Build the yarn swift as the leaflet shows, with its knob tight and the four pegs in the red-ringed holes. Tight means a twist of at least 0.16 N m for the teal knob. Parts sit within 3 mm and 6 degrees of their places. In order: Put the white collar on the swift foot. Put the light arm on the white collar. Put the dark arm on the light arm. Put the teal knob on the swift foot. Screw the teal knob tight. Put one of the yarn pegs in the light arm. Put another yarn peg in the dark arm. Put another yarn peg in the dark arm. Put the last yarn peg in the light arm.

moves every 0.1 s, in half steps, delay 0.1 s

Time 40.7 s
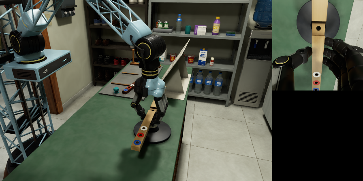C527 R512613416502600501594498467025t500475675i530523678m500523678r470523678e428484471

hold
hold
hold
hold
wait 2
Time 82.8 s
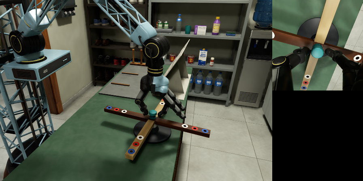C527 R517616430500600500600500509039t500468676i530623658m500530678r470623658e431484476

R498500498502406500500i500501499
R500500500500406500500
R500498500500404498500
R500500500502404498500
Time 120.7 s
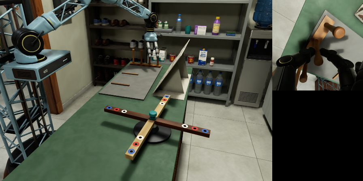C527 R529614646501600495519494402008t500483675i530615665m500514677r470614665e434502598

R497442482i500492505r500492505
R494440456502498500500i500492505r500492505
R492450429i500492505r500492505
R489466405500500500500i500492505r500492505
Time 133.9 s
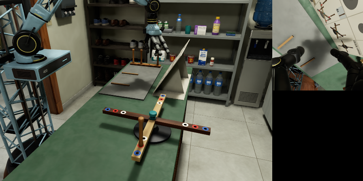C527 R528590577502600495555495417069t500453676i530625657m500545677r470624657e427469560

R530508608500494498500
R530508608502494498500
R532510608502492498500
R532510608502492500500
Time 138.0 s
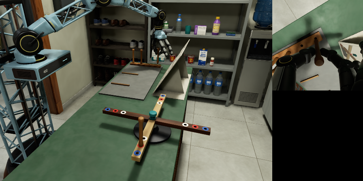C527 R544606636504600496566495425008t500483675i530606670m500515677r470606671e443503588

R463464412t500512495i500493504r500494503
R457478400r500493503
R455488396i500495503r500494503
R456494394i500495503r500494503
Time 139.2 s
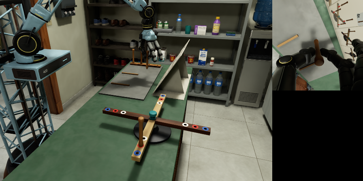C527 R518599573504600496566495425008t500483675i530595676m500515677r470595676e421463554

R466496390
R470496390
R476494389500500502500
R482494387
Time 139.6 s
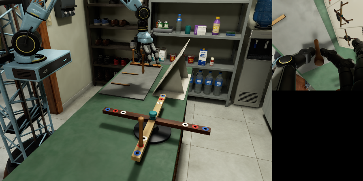C527 R511598549504600496566495425008t500483675i530595676m500515677r470595676e416457544

R488494385
R492496385
R500494386
R506494386
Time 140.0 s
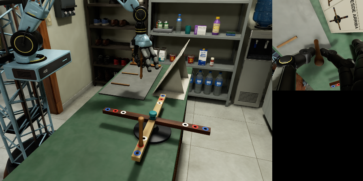C527 R508596522503600496566495425008t500483675i530595676m500515677r470595676e415456534

R512494386498502502500
R518494389
R526496389
R532496390
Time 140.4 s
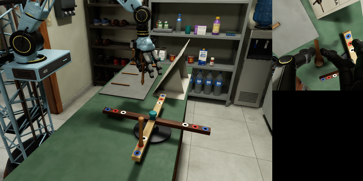C527 R512595497502600496566495425008t500483675i530595676m500515677r470595676e419459524

R540496392
R544496394
R550496396
R555496399
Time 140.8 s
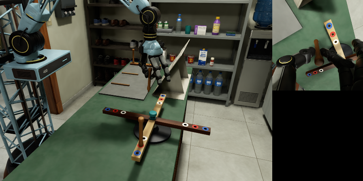C527 R521594474502600495566495425008t500483675i530595676m500515677r470595676e427465514

R559496403
R563496405
R563496405
R563496403
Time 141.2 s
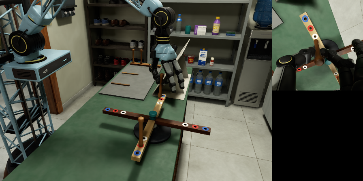C527 R532593456502600495566496425008t500483675i530595676m500515677r470595676e437477503

R563496403
R563496405
R559498413
R554500419
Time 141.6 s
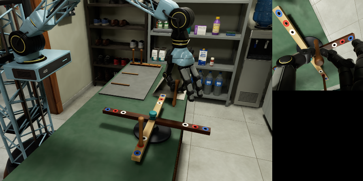C527 R545592436501600495566496425008t500483675i530595676m500515677r470595676e447494490

R548502428
R543506438
R539508448
R530514456
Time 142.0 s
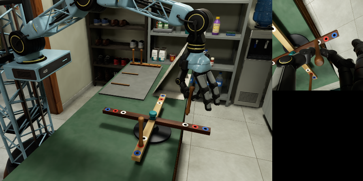C527 R555593421501600495566495425008t500483675i530595676m500515677r470595676e454514480

R524518467
R515516479
R507510490
R502506498
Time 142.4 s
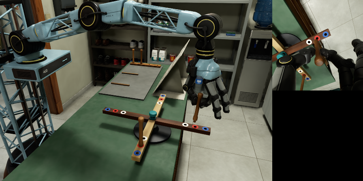C527 R559596414502600495566495425008t500483675i530595676m500515677r470595676e457527475

hold
hold
hold
hold
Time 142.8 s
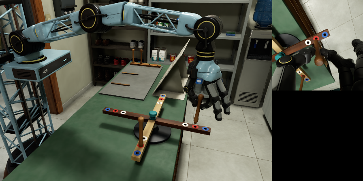C527 R559597414502600495566495425008t500483675i530595676m500515677r470595676e457527475

R500502500
R500506502500500498500
R498510502498500496500
R498510502
R498510502498500496500
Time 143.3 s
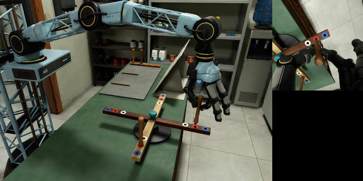C527 R559598415504600494566493425008t500483675i530595676m500515677r470595676e456523476

R500510500
R498506500
R500508500
R500510500
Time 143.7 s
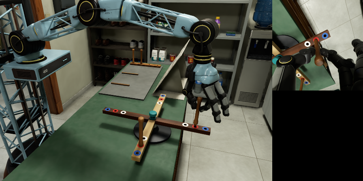C527 R559601415505600494566492425008t500483675i530595676m500515677r470595676e456521477

R500508502
R500508502
R502510504
R502508506
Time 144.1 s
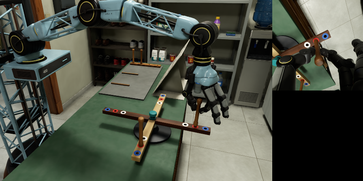C527 R559602415505600494566492425008t500483675i530595676m500515677r470595676e456521477

R502502508
R502498506
hold
hold
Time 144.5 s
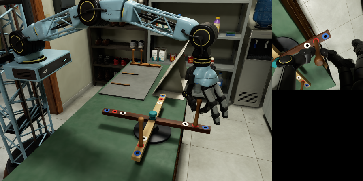C527 R560603416505600494566492425008t500483675i530595676m500515677r470595676e456521478

R500500500
hold
R500502500t500506498m500491497
R500504500t500501500m500499500
Rt500499500m500501500
hold
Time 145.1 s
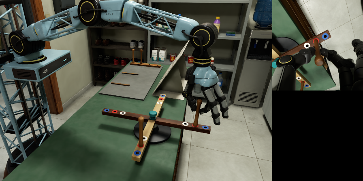C527 R560603416505600494566492425010t500482675i530595676m500516677r470595676e456521478

Rt500499499m500500499
Rt500499499m500500499
Rt500495500i500502499m500505500r500502499
Rt500489501i500515492m500510501r500515492
Rt500487501i500519489m500513501r500519489
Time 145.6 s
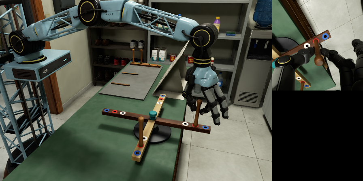C527 R560603416505600494566492425017t500479675i530596676m500519677r470597676e456521478

Rt500487501i500519488m500513501r500518489
Rt500488500i500515489m500512500r500514489
Rt500488500i500510492m500511500r500510492
Rt500488500i500506495m500511500
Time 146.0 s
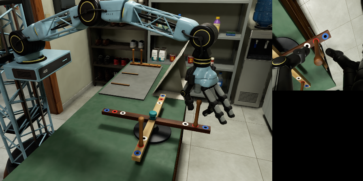C527 R560603416505600494566492425051t500462676i530621660m500537678r470619662e456521478

Rt500490500i500504497m500509500
Rr500505496
R500496500
R500490500
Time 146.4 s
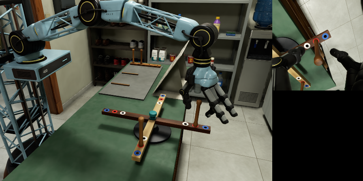C527 R560603416505600494566492425069t500453676i530625657m500545678r470624658e456521478

R500474500
R498452500
R496430506
R491414516
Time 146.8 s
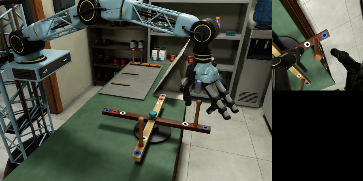C527 R559596416505600494566492425070t500453676i530625657m500545678r470625657e455518478

R482412531
R471428549e479414553
R463448562e474404567
R456470576
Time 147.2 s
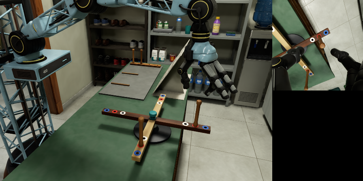C527 R555580424506600494565492425070t500453676i530625657m500545678r470625657e450500488

R448484581500498502500
R443496589
R445504595
R443508597
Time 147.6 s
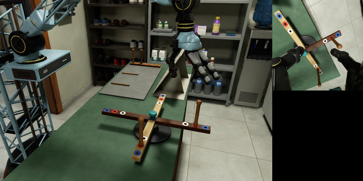C527 R544577442506600493566491425070t500453676i530625657m500545678r470625657e440480502

R441506595
R441506597
R443508597502500502500
R447508597
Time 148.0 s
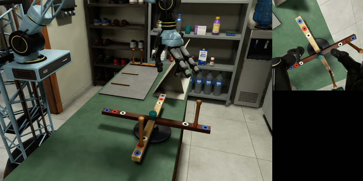C527 R531579466506600494566492425070t500453676i530625657m500545678r470625657e429467514

R449508597
R451508602
R452508604
R457508602
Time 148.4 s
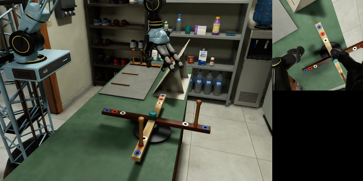C527 R521581485506600494566492425070t500453676i530625657m500545678r470625657e419459524

R461508602
R462508606
R464508606502500502500
R468510606
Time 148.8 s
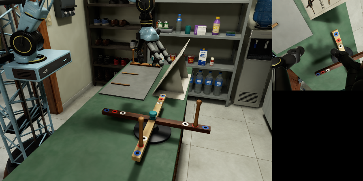C527 R513583507505600494566492425070t500453676i530625657m500545678r470625657e412454533

R472510607
R474508609500500502500
R474508609
R478508609
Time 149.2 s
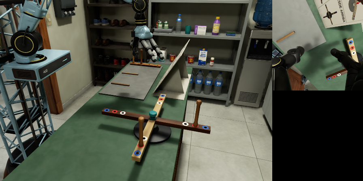C527 R507585534505600494566493425070t500453676i530625657m500545678r470625657e407452541

R480510609
R482508609
R484508609
R486508611
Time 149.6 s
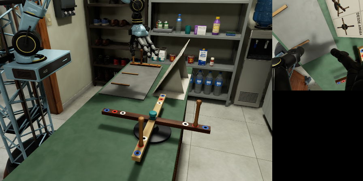C527 R503587554504600494566493425070t500453676i530625657m500545678r470625657e405452549

R488510612
R488510612
R490510610502500502500
R492508610
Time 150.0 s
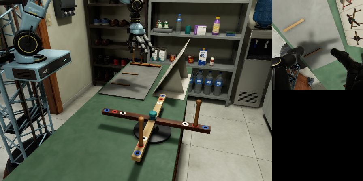C527 R501589578504600495566493425070t500453676i530625657m500545678r470625657e406455558

R494508612
R494508612
R494508612
R494510610
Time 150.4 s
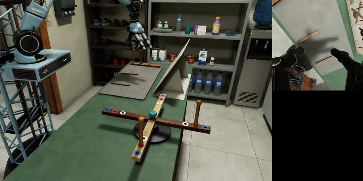C527 R500591606503600495566494425070t500453676i530625657m500545678r470625657e409460568

R492510610
R494510610
R494508612
R492510612
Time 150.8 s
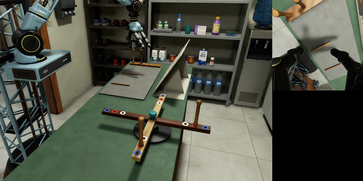C527 R499593626503600495566494425070t500453676i530625657m500545678r470625657e411466580

R492512610
R495514600
R495516588
R497518564
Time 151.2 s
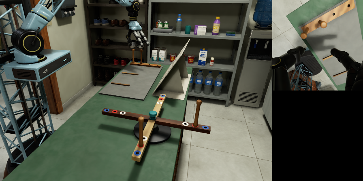C527 R497596651503600495566494425070t500453676i530625657m500545678r470625657e413475592

R498518540
R499512520
R500506508
R500502502
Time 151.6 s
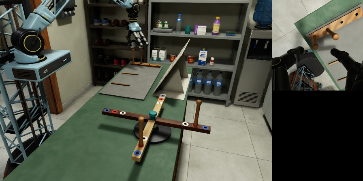C527 R497599657503600495566494425070t500453676i530625657m500545678r470625657e414479595

R500500498502500500500
hold
hold
R498508500t500501500m500499500
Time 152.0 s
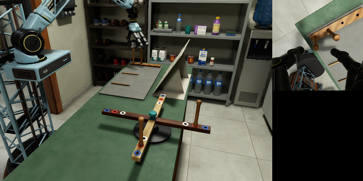C527 R497599657503600496566495425070t500453676i530625657m500545678r470625657e414478595

R496520500t500505500m500495500
R494538498t500508500m500492500
R494550496t500511500m500489500
R496558498t500512500m500489500
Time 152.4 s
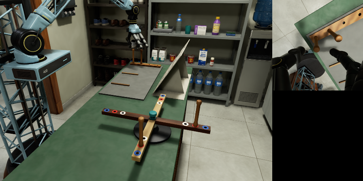C527 R496606657503600496566495425056t500459676i530625657m500538678r470625657e415480596

R498558498t500512500m500489500
R500544498t500512500m500489500
R500526498t500512500m500488500
R500510500t500512500m500488500
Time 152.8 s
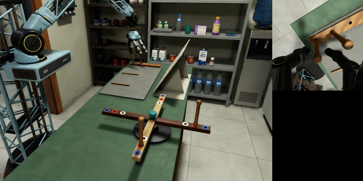C527 R496616657503600496566495425028t500473676i530625657m500524678r470625657e418484599

Rm500492500
Rt500505499i500499501m500494498r500498501
Rt500501500i500500499m500499500r500499500
Rt500503500m500497500r500501499
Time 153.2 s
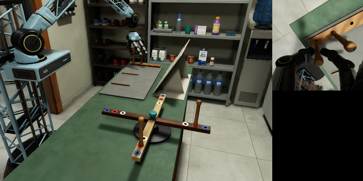C527 R496616657503600496566495425012t500481676i530624657m500516677r470623658e418484599

Rt500504499i500499500m500495499r500501500
Rt500509496i500499501m500487494r500497503
Rt500513494i500496503m500480491r500493506
Rt500511495i500494505m500483492r500493506
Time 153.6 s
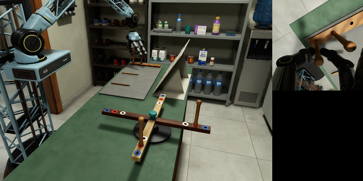C527 R496616657503600496566495425009t500483675i530618663m500515677r470623659e418484599

R498492500t500512495i500493505m500482492r500492506
R498480498i500496503m500481492r500492506
R498460494t500512495i500497502r500492506
R499446486i500496502r500492505
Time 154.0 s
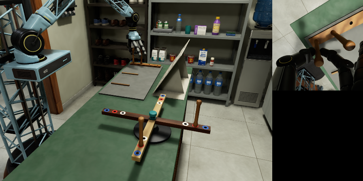C527 R496613657503600496566495425008t500483675i530611668m500514677r470613666e417482597

R498442460i500498501r500492505
R493448434i500496502r500493504
R491462409i500494503r500493504
R489478397
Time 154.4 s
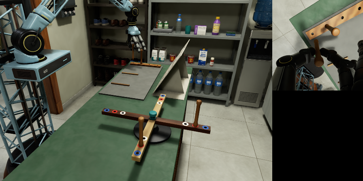C527 R495601644504600497566495425008t500483675i530605672m500514677r470603673e412472588

R490488391i500494503r500495502
R490492387i500494503
R490494387i500494503r500497501
R490494389r500497501
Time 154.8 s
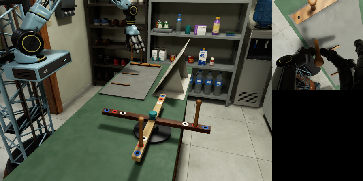C527 R493600623504600497566495425008t500483675i530598675m500514677r470598675e408463576

R490494389
R490494389
R490494389
R490494389
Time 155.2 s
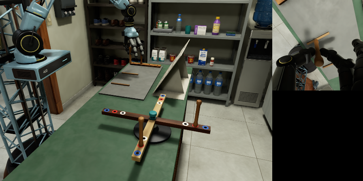C527 R490599599504600497566495425008t500483675i530596676m500514677r470595676e405456564

R488494389
R488494389
R490494389
R490496389
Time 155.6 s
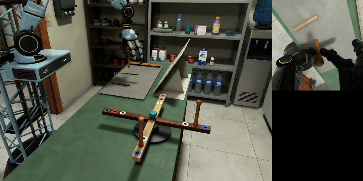C527 R488598576503600496566495425008t500483675i530596676m500514677r470595676e401451553

R490496389
R490494389
R490494389
R490494389500500502500
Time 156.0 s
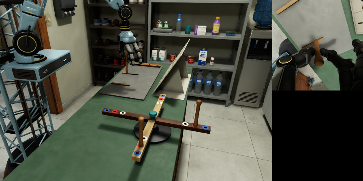C527 R485597549503600496566495425008t500483675i530596676m500514677r470595676e398448544

R490494389
R490494389
R490494391
R490494391
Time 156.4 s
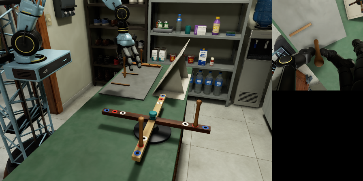C527 R483596528503600497566496425008t500483675i530596676m500514677r470595676e397447535

R490496389
R490496389
R490496389
R490494389
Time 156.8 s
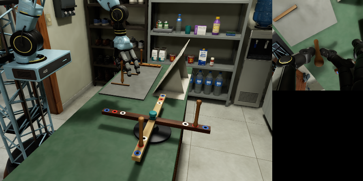C527 R480595504503600497566496425008t500483675i530596676m500514677r470595676e397447527

R490494389
R490494389
R490496391
R490496391
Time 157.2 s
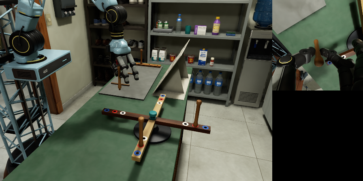C527 R478593477502600496566496425008t500483675i530596676m500514677r470595676e399448519

R490496389
R490498389e522514467
R491504399
R492510415
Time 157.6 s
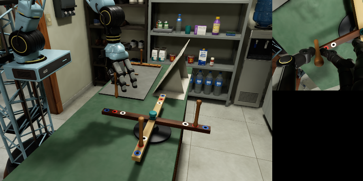C527 R475593454502600496566496425008t500483675i530596676m500514677r470595676e403451511

R495516440
R496518464
R499512484
R498506494
